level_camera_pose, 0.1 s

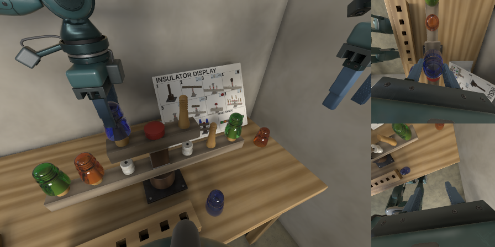R 298 157 257, 0 100 1, 97 0 24, 59. L -163 214 287, 0 100 1, -14 -1 99, 47. Base. Head 0 40. Camera 534, 0 64 76, 100 0 0
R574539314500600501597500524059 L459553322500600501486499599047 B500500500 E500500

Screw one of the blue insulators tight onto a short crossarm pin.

L459553322500600501512499599040 E501501
